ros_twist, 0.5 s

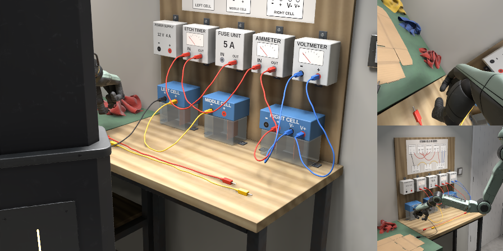R 656 -226 87, 3 -21 -98, 84 -53 14, 9, tips 22 36 129, 23 76 131, 8 52 89, -14 48 79. Base. Camera -955 -41 592, 91 -26 -33, -27 -96 0

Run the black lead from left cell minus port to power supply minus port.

twist: {linear: {x: -0.018, y: 0.126, z: -0.050}, angular: {x: 0.52, y: -0.44, z: -0.83}}
gripper: {position: 0.009}
thumb: {thumb_x: 0.000, thumb_y: 0.000, thumb_z: 0.000}
index: {index_x: 0.000, index_y: 0.000, index_z: 0.000}
middle: {middle_x: 0.000, middle_y: 0.000, middle_z: 0.000}
ring: {ring_x: 0.000, ring_y: 0.000, ring_z: 0.000}
cmd_vel: {linear: {x: 0.000, y: 0.000}, angular: {z: 0.000}}
